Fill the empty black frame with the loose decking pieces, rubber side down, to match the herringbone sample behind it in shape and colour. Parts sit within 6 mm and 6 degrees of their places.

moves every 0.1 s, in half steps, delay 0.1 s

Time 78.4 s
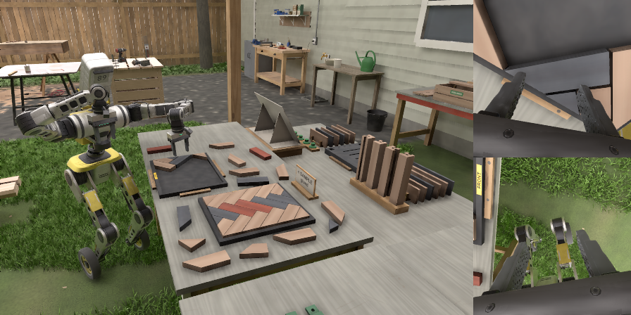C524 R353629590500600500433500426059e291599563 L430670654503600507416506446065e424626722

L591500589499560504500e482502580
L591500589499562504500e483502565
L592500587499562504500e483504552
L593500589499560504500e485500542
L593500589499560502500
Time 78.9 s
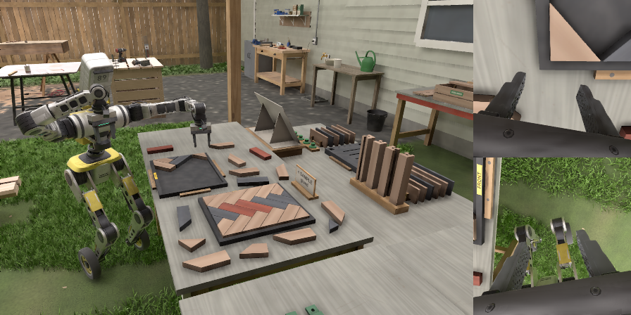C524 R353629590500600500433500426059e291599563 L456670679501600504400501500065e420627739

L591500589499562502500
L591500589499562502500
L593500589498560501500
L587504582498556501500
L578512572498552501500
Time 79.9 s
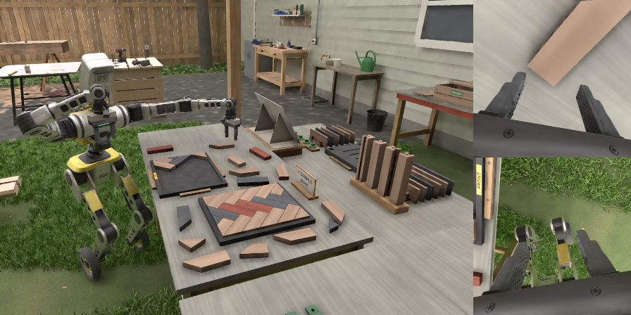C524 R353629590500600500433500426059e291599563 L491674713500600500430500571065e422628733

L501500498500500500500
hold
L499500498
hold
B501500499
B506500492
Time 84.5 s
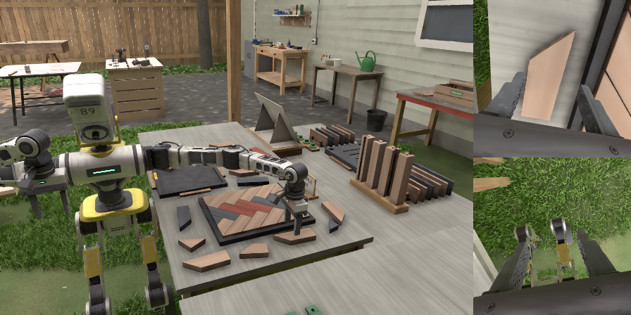C524 R369629444500600500406500465059e302599449 L548674488500600500471500596065e496628537

L502534485
L501528496
L500516500
L500504500500500500460
L500500500500500500460
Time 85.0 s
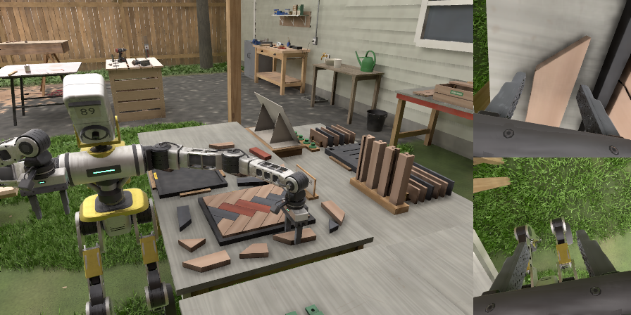C524 R369629444500600500406500466059e302599449 L548681485500600500470500595063e496630535

L500500500500500500460
L500500500500500500490
L500496500500500500490
L500478500500500500490
L499456502500498500500
L487444514499486498500
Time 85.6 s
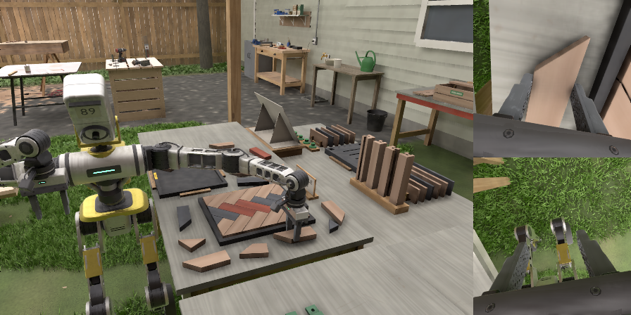C524 R369629444500600500406500466059e302599449 L548676485500600500470500595048e496628535

L473446530501470498500
L456460550502452499500
L443476563502438499500
L435488574502428499500
L427496580502420499500
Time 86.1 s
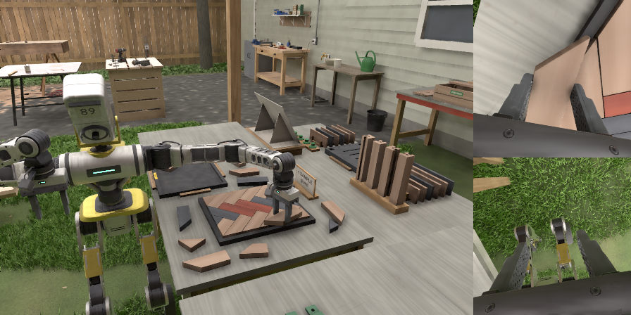C524 R369629444500600501406500466059e302599449 L536667500502600502429500570048e498628559

L424500585503416497500
L423500588503414497500
L422498586501414498500
L422500586501414498500
L424500585503414495500e454514583
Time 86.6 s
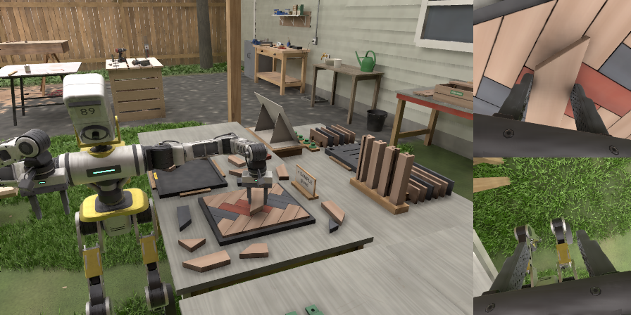C524 R369629444500600501406500466059e302599449 L515667523503600505400503497048e490631586

L424500585503414495500e449504585
Re499496502 L422500586501414496500e435476588
L422500586500414494500e419450589
L429504580502420493500e410438581
L437510571500430494500e407436563
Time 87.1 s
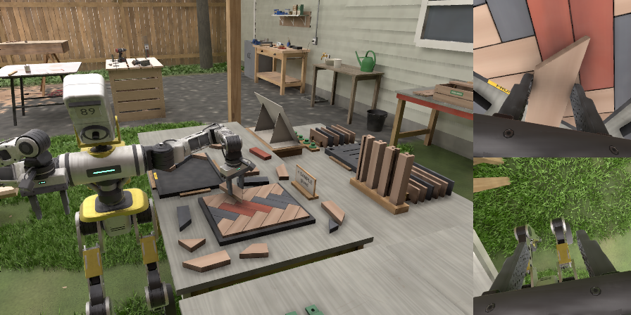C524 R369629444500600501406500466059e302599449 L494668547505599509433510426048e471624610

L451512555501446496500e423458546
L468510536501466498500e451480526
L484508517500482500500e476492511
Le493500504
hold
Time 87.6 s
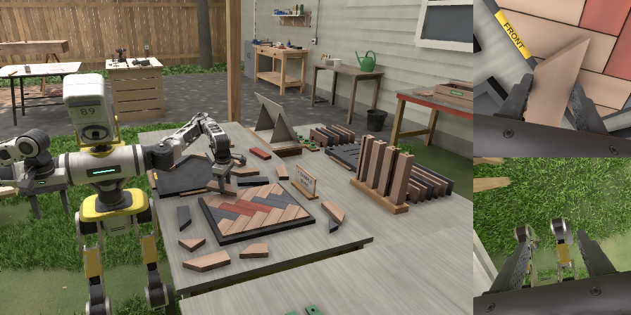C524 R369629444500600500406500465059e302599449 L487670555505599510458511410048e458618617

L500500500
hold
B497500500
B489500500
B480500500
B470500500
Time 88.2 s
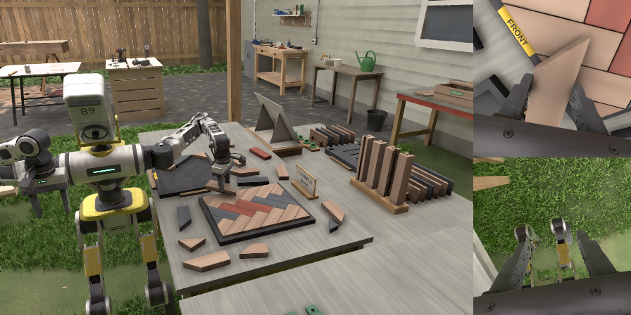C524 R368629448500600501406500466059e300599454 L485670559504599510458511410048e457618621

B461500500
B453500500
B446500500
B441500500
B437500500
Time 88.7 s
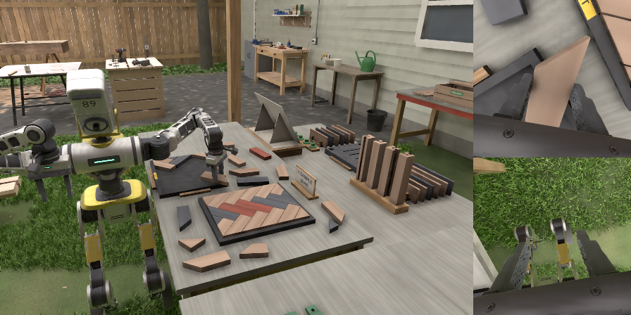C524 R359629474500600501406500466059e291599479 L476670585504599510458511410048e448618647

B435500500
B433500500
B434500499
B436500499
B439500500
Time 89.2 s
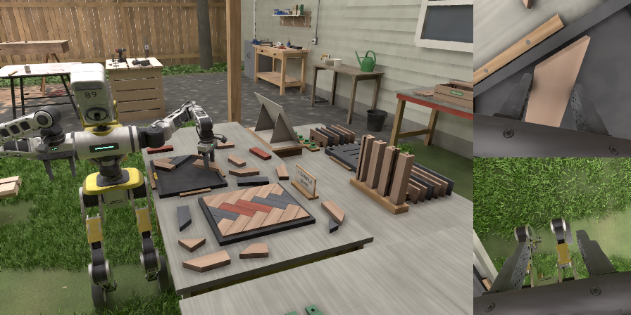C524 R346629508500600500406500466059e278599513 L463670619505599510458511410048e435618681

B444500500
B450500500
B457500500
B465500500
B475500500
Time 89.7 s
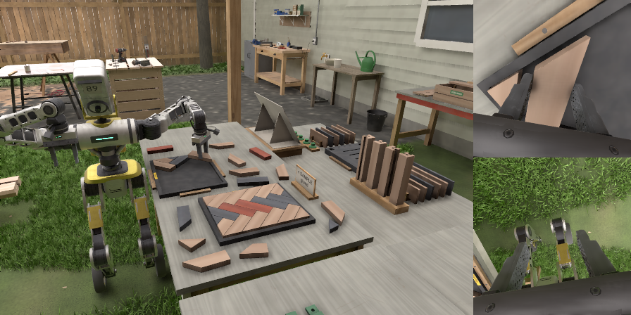C524 R337629533500600500406500466059e269599538 L454670644505599510458511410048e426618706

B485500500
B494500500
hold
L500498500502500499500
hold
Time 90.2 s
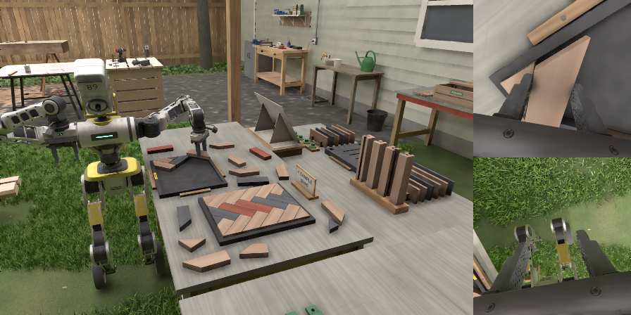C524 R335629536500600500406500466059e268599542 L453670647505599510458511410048e425618709

L500500500
hold
hold
hold
L500504500
L498510501
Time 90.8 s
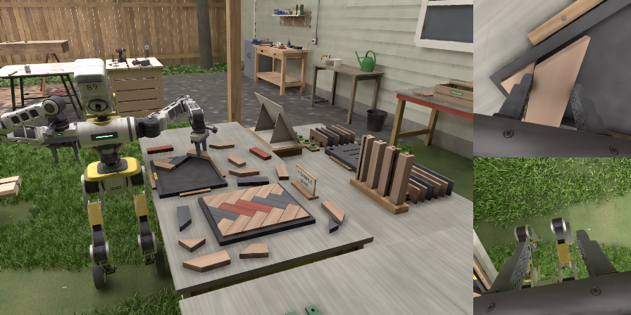C524 R335629537500600500406500466059e268599542 L453671647505599511458512410048e425618709

L498522501
L500534500
L500532506
L499520511500502500500
L498508509
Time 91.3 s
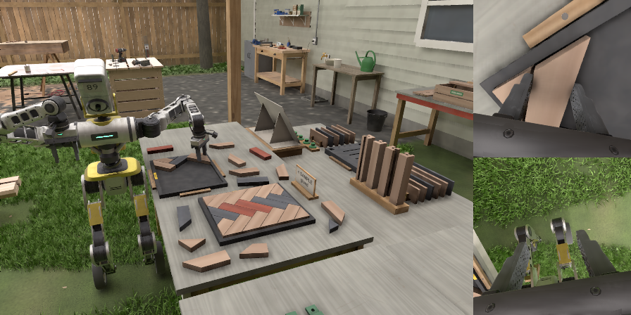C524 R335629537500600500406500466059e268599542 L453678649505599511458512410048e423618710

hold
L500500500
hold
L500500500500500500510
L500500500500500500509
L500498500
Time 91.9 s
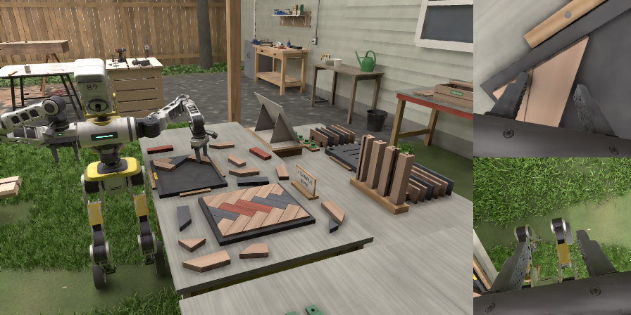C524 R335629537500600500406500466059e268599542 L452678649505599511457512410057e423618710

L500486500
L504472499500498500508
L515470488500496500500
L531476471498492501500e542504478
L556484447496486501500e569506458
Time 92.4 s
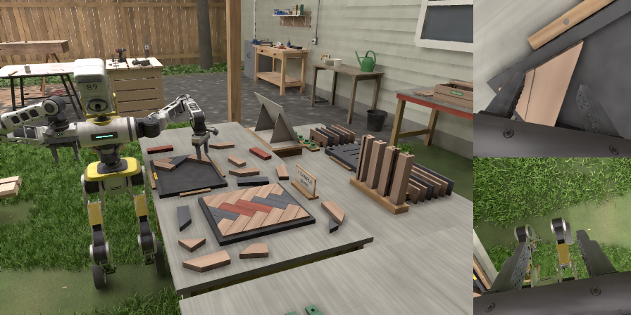C524 R335629537500600500406500466059e268599542 L456672646505599510460511409065e427618708

L578490429496482499500e587510441
L586496420496480499500e589516430
L588500420496478499500
L588500420496478499500
L588500420494478500500
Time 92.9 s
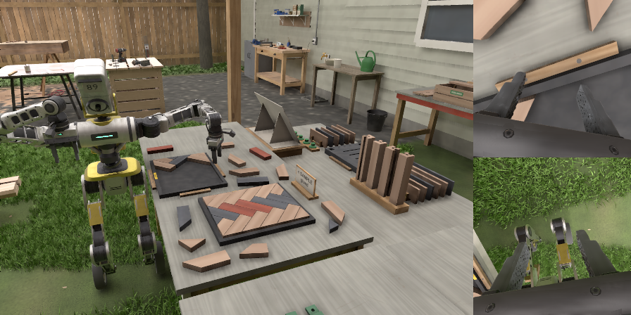C524 R335629537500600500406500466059e268599542 L479671625502600507479507403065e450622687

L588500420494478500500
L590502419496478499500
L590502419496478499500
L588504422496478499500
L580512428496482499500
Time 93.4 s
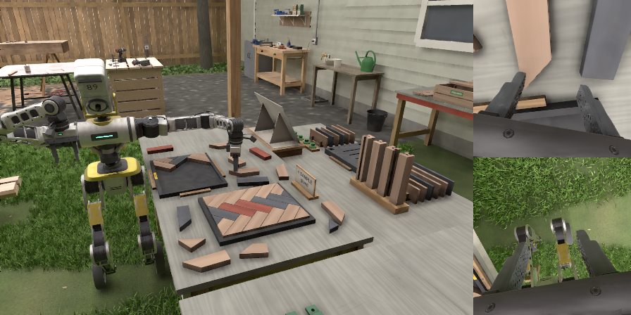C524 R335629537500600500406500466059e268599542 L503671602499600502500502400065e463633659

L568522438498484499500
L548526458497488497500
L530522475499494496500
L518512491
L505504496499498498500
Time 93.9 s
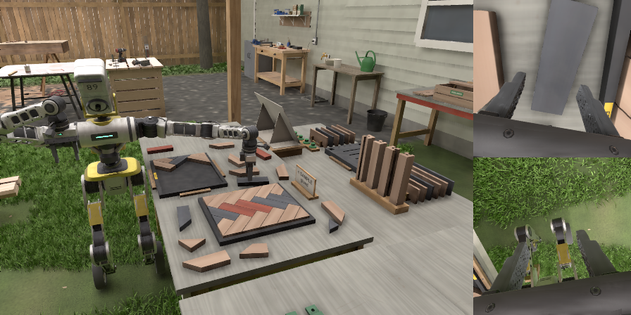C524 R335629537500600500406500466059e268599542 L514677592499600501509501400065e464636641

hold
hold
L502514499
L502528499
L500522500
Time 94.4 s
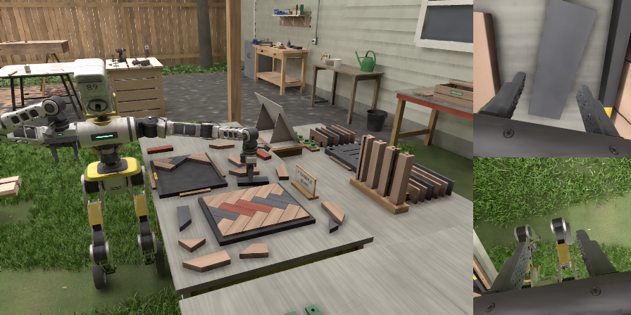C524 R335629537500600500406500466059e268599542 L514680592500600500509500400065e464637642

L500506500499500498460
L499498498500500500460
L500500500500500500460
L500500500500500500490
L498496501500500500490
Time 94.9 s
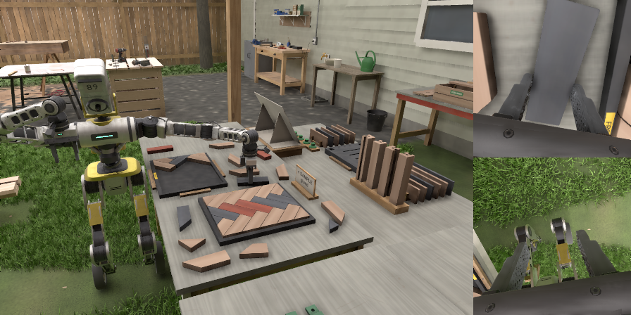C524 R335629537500600500406500466059e268599542 L514681592500600500509500400048e464638642

L500478500500500500490
L498456501500502500500
L483448498500514500500
L464450496501532502500e501482518
L436460495501554504500
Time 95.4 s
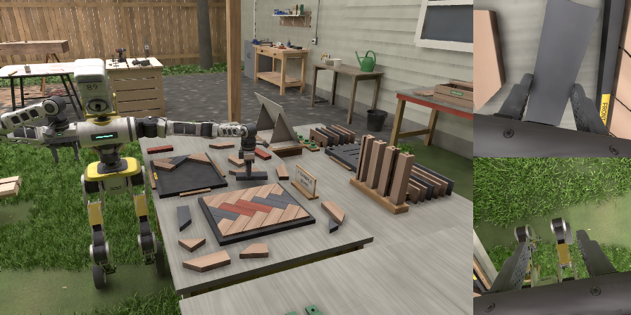C524 R335629537500600500406500466059e268599542 L510671591500600500497500400049e464634643

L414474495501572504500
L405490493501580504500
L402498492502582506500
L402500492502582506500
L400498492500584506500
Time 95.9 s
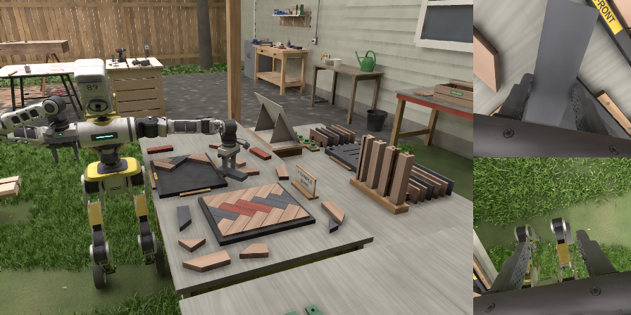C524 R335629537500600500406500466059e268599542 L485667589498600503430501428049e464634653

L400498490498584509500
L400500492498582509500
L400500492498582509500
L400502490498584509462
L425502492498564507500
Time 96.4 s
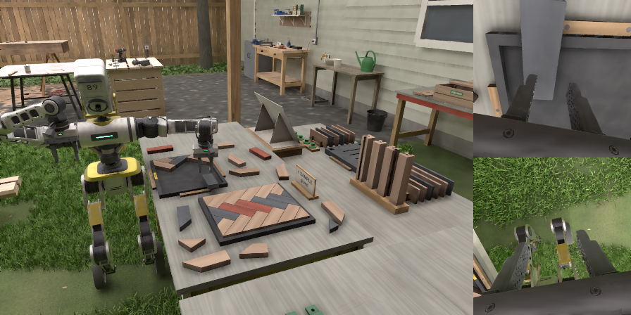C524 R335629537500600500406500466059e268599542 L457667587494600505400494500017e464634653

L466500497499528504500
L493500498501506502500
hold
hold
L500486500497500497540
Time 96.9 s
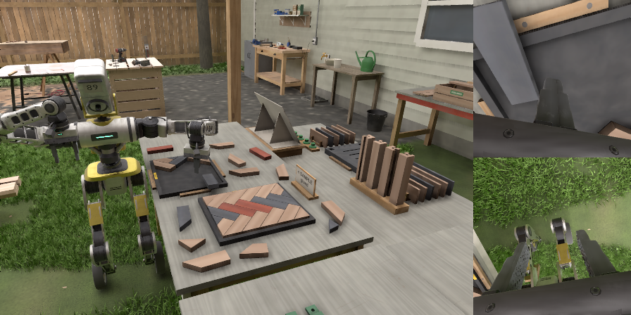C524 R335629537500600500406500466059e268599542 L453667587494600506401493513000e464635652

L502472499494500493540
L503466497493500491540
L503468497493500491540
L502480499496500495536
L500494500
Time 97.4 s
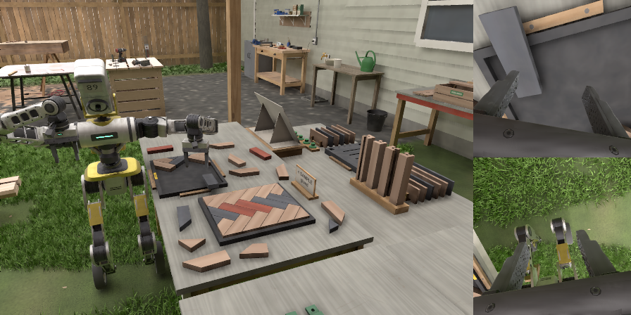C524 R335629537500600500406500466059e268599542 L453660587500600500401500514095e464633652

hold
hold
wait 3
L499500502
hold
hold
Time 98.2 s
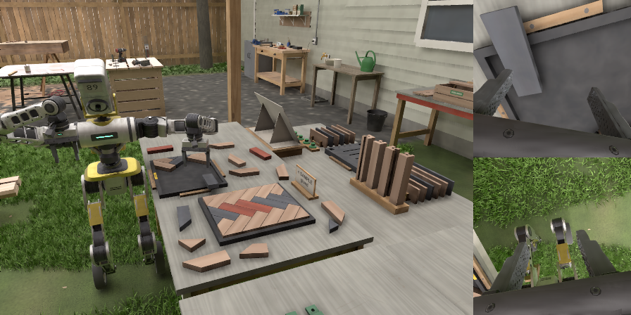C524 R335629537500600500406500466059e268599542 L453660587500600501401500514095e464633652

hold
L516510504496486499500
L534522509491470498500
L547534514487456497500
L554540514483448498500
L545534513487458497500
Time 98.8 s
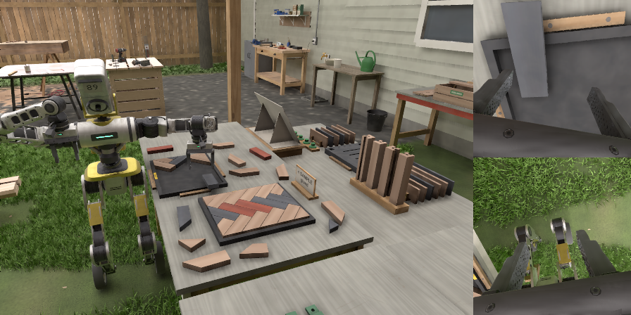C524 R335629537500600500406500466059e268599542 L461666589502600493401501488095e462631664

L529524509491474498500
L513514503496488499500
hold
L500500500
L500500500500500500500
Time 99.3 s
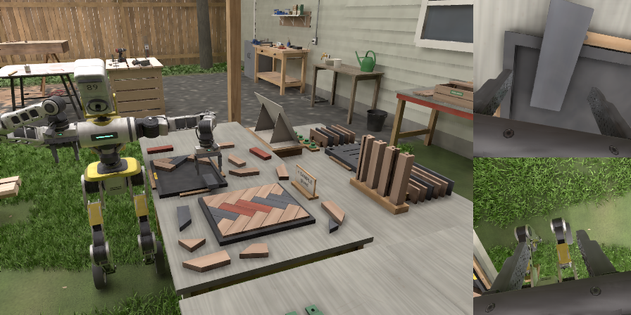C524 R335629537500600500406500466059e268599542 L467670590504599488404501471095e461630668

L500502500500500500494
L499516496
L500530494498500501494
L500532494
L501526496500500500494
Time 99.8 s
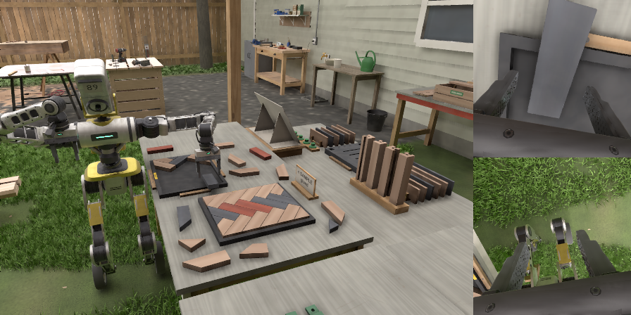C524 R335629537500600500406500466059e268599542 L467675589504599487404500470083e461630668

L499516498
L500506500500500500494
hold
L500500500500500500494
hold
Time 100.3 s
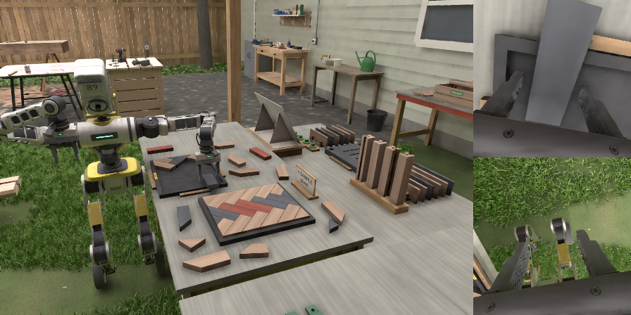C524 R335629537500600500406500466059e268599542 L467677589504599488404500470065e461630668

L500500500500500500494
hold
L500498500500500500494
hold
L500500500500500500494
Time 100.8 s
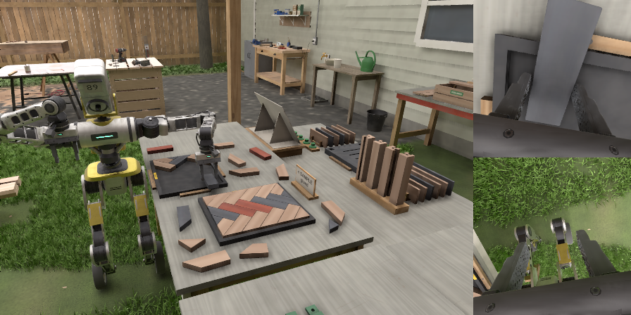C524 R335629537500600500406500466059e268599542 L467677589504599488404500470053e461630668

hold
L500500500500502500494
hold
L500496500
L500472500
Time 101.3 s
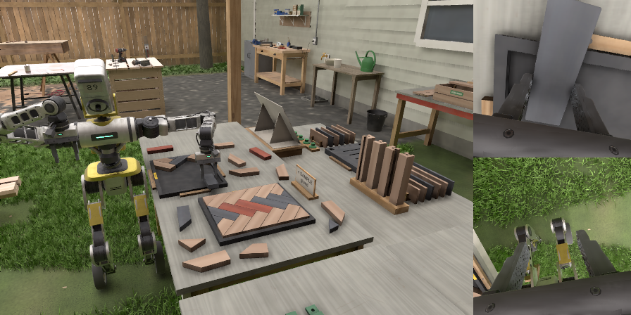C524 R335629537500600500406500466059e268599542 L467677589504599488404500471049e461630668

L498448499
L485450498502512499500
L468468496507528502500
L444484493512550505500
L423490490514566506500
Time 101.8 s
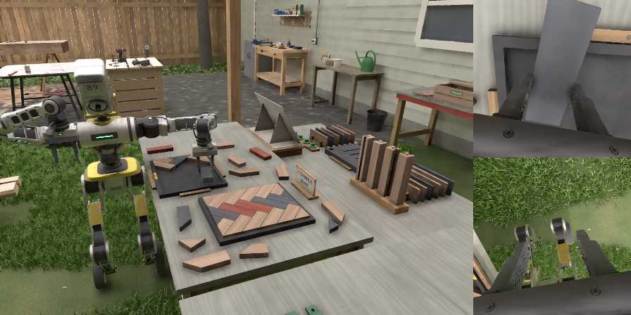C524 R335629537500600500406500466059e268599542 L459667588500600492400499493049e462632662

L412494489515574508500
L412498489513574511500
L423502490512568513500e507510444
L434504493510558512500e503508449
L453504494505540509500
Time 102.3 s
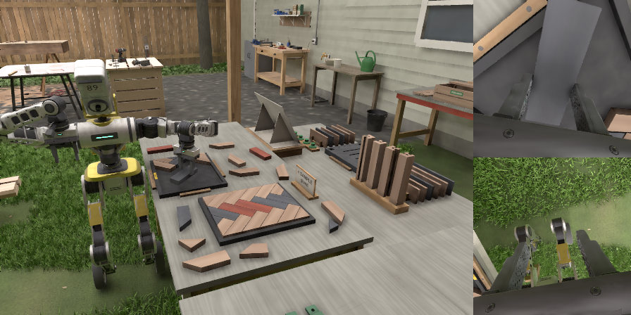C524 R335629537500600500406500466059e268599542 L437667586491599508417488555049e464636646

L470506496502524508500
hold
L496500501501502502500
hold
hold
B499500501
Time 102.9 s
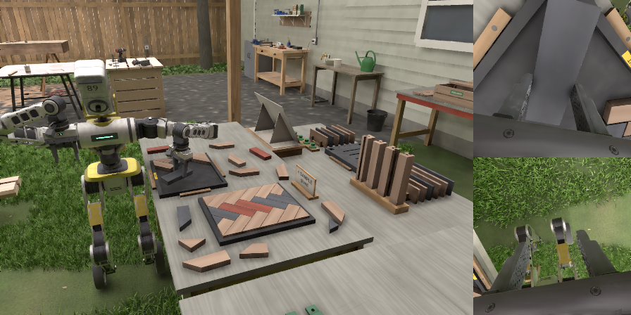C524 R335629537500600500406500466059e268599542 L433668586488599510424484563049e464637644

B493500510
B482500527
R501498504 B471499544
L501498504 B463498555
B460498558
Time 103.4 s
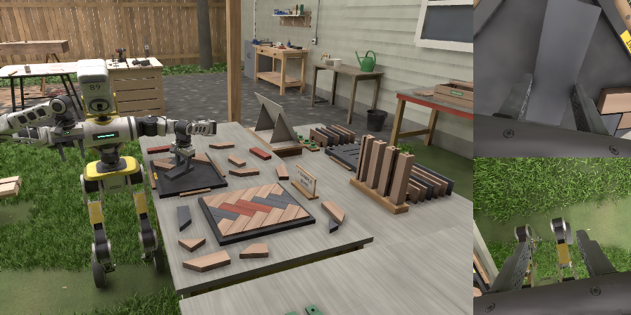C524 R342629546500600501410500457059e276599545 L434668604487599509418484555049e458637670

R500500500 B462498555
B470498545
B481499529
R499502496 B493500511
L501500496
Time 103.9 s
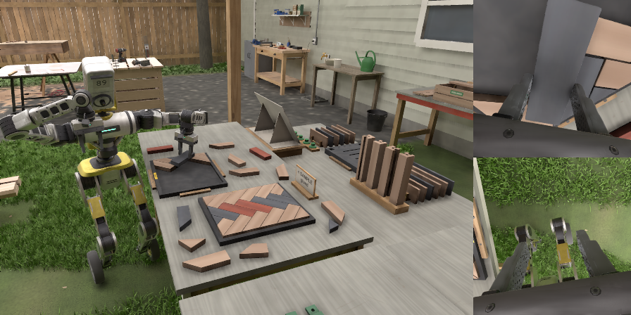C524 R350629564500600500418500442059e283599551 L431668636486599506410485541049e446637701

hold
hold
hold
hold
L500502500
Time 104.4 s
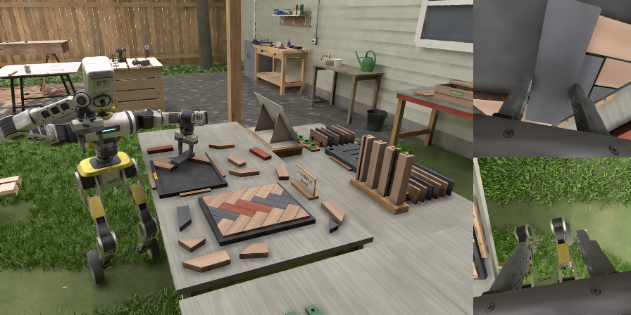C524 R350629563500600500418500443059e283599551 L432668635486599507410484542049e446637699

L498514501
L499526502500498500500
L499534502
L499538502
L497532505
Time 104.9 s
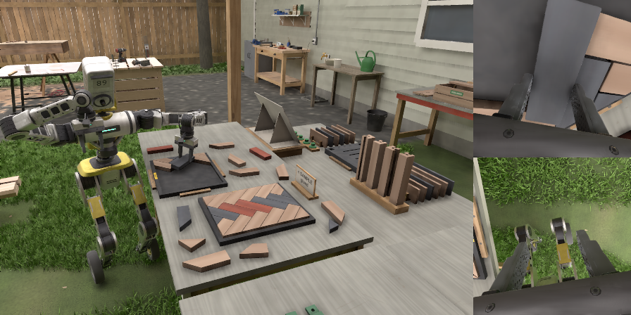C524 R350629563500600500418500443059e283599551 L431676636486599507410484541049e446638702

L494522508
L495510505
hold
hold
L501502502500500500510
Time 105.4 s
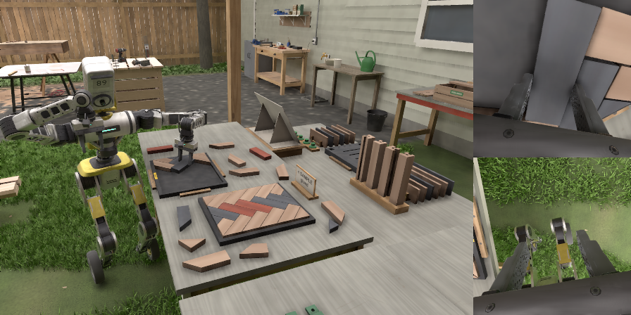C524 R350629563500600500418500443059e283599551 L431678637486599506410485541049e445639704

L501502502500500500508
hold
hold
L499496498
L499486498
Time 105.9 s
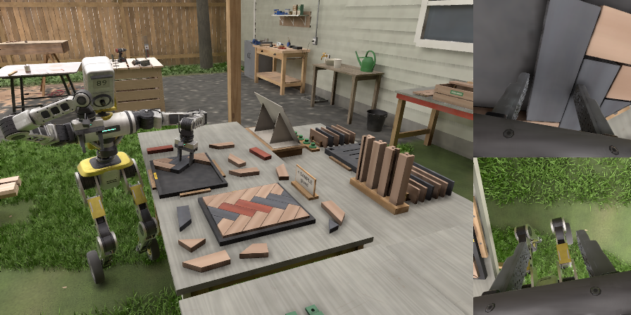C524 R350629563500600500418500443059e283599551 L431678637486599506410485541057e445638704

L501474502500500500508
L511470518500506500500
L527472536498512499500
L545480564495522497500
L559488587495530497500
